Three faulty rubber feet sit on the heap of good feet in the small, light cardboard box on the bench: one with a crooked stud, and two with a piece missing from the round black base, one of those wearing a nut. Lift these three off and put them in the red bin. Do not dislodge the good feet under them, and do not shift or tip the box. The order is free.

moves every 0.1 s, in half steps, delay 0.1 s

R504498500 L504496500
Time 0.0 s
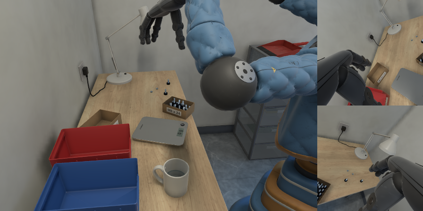C531 R548544506500600500425500567096t517487622i529606624m506607625r482607621e632520527 L502543419500600500575500433096t517513622i529394623m506393625r482393621e528541340

hold
Lr501511502
Lr504542495
Lr505563468
Lr504552450
Lr501525456
hold
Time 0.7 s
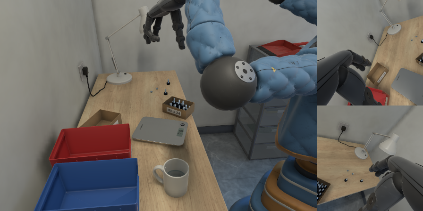C531 R548544506500600500425500567096t517487622i529606624m506607625r482607621e632520527 L502543419500600500575500433096t517513622i529394623m506393625r487456593e528541340

Lr500501493
L503498499m500501500r500499495
L505504508t500494502i499506501m500506500
L506516517t500489502i499511501m500512500
L509534536500494500500t500488502i499511501m500512500
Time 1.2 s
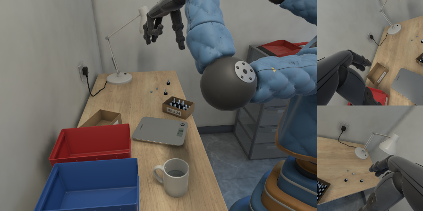C531 R548544506500600500425500566096t517487622i529606624m506607625r482607621e632520527 L502544419500600500575500433096t517512622i529396624m506395625r487460568e528541340

L514550555500484500500t500488500i499512500m500512500
L516564567500478500500t500490499i499512500m500512500
L516570575499474502500t500491499i499511500m500512500
L518572576499470502500t500489500i499511500m500512500
L518574576502468501500t500487500i499511500m500512500
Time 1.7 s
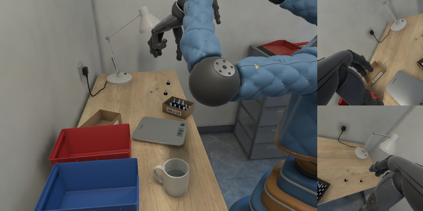C531 R548544506500600500425500566096t517487622i529606624m506607625r482607621e632521527 L505559435500600499584499446062t517494623i527415625m506415625r487460567e523544350

L518574576502470501500t500488500i499512500m500512500
L517572577500470500500t500490500i499512500m500512500e484522590
L515572576500468500500t500491500m500511500e490522596
L516572575502468501500t500491500i499506500m500505500e497528596
L518574576502470501500t500498499i500504499m500502499e504534595
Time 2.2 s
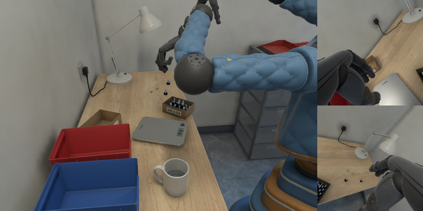C531 R548544506500600500425500566096t517487622i529606624m506607625r482607621e632521527 L508580456501600500596499473029t517478624i525432625m506433625r487460567e518550374

L518574576499470502500t501486496i499511497m500508497r500500497e511536599
L516574575499470502500t500497500i500501500m500501500r500500499e518538599
L514574574502470501500m500500501e526540594
L516576572502470501500t500502501i500498501m500500501r500500501e534540592
L516578567502472501500t501487496i499507498m500507497r500500499e541540592
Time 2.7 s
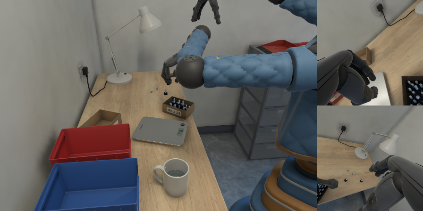C531 R548544506500600500425500567096t517487622i529606624m506607625r482607621e632520527 L512602477500600500600500502015t517469623i525438624m506438624r487460566e522560400

L514574562502478501500t500500501i500499500m500499500r500500501e543536577
L512566551502486501500
L508550537
L505534524
L503518511
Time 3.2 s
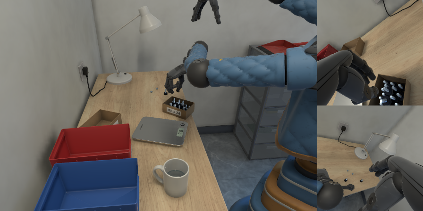C531 R548544506500600500425500566096t517487622i529606624m506607625r482607621e632520527 L515621493500600500598500520015t517469624i525437624m506437624r487460567e532569419

L502504504
L503498499500500500500
hold
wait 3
L502494497
hold
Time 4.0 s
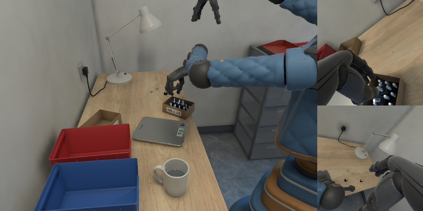C531 R548544506500600500425500567096t517487622i529606624m506607625r482607621e632520527 L515624494500600500598500519017t517469624i525436625m506436624r487460567e534571421

hold
L501498498
L501512498
L501526498
L501534498
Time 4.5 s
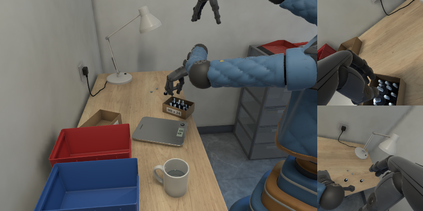C531 R548544506500600500425500566096t517487622i529606624m506607625r482607621e632520527 L515626494500600500598500519017t517469624i525436625m506436624r487460567e534572420

L501532498t500496499i500502500m500502500
L503524499t500494499i500505500m500504500
L503514499t500494500m500505500
L501504498i500505500m500505500
Lt500497500i500505500m500505500
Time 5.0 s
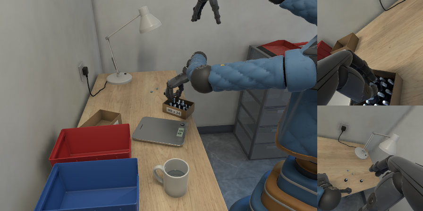C531 R548544506500600500425500566096t517487622i529606624m506607625r482607621e632520527 L515633494500600500598500520008t517464623i525440625m506440624r487460567e535575421

Lt500495500i500505500m500505500
Li500505500m500505500
Lt500499500m500502500
Lt500498499i500501499m500500499r500500499
L503496499r500500498
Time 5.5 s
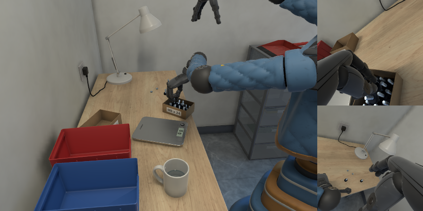C531 R548544506500600500425500566096t517487622i529606624m506607625r482607621e632520527 L515633494500600500598500519000t517461624i524446625m506446625r487460567e535575420

L503490499t500495498i500502499m500502499r500500497
L503482499t500496499
L501470498
L501458498e492476502
L501450498
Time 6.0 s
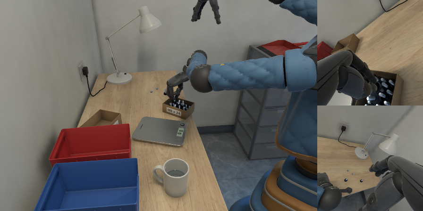C531 R548544506500600500425500566096t517487622i529606624m506607625r482607621e632520527 L515630494500600500598500519000t517461624i524446625m506446625r487460564e535574420

L502448497
L502456497
L503468499
L503484499
hold
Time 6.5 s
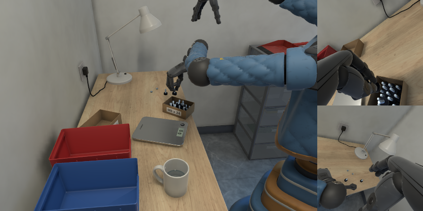C531 R548544506500600500425500566096t517487622i529606624m506607625r482607621e632520527 L515618494500600500598500520000t517461624i524446625m506446625r487460564e532568420

hold
L494484490
L487470478
L472456460
L459448443
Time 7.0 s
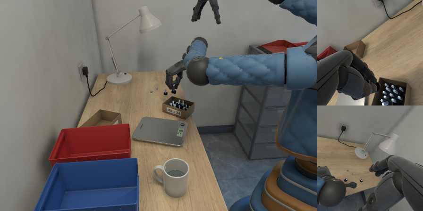C531 R548544506500600500425500566096t517487622i529606624m506607625r482607621e632520527 L514615492500600500598500519000t517461624i524446625m506446625r487460564e531567418

L450450428500502500500e462472431
L443460420500504500500e464474420
L437474414e471484415
L435486413500502500500e478492415
R503498499 L436492411498502499500e483494415
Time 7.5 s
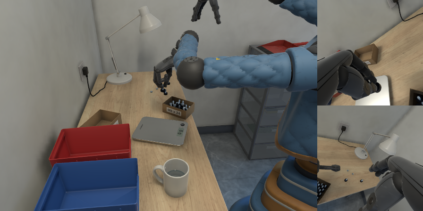C531 R548544506500600500425500566096t517487622i529606624m506607625r482607621e632520527 L499604473500600500598500518000t517461624i524446625m506446625r487460564e521561398

L438494412498502499500e489494417
L437494414500502500500e495494418
L435494413500502500500e499494423
L436496411500502500500e503494425
L437496414499502502500e507494430
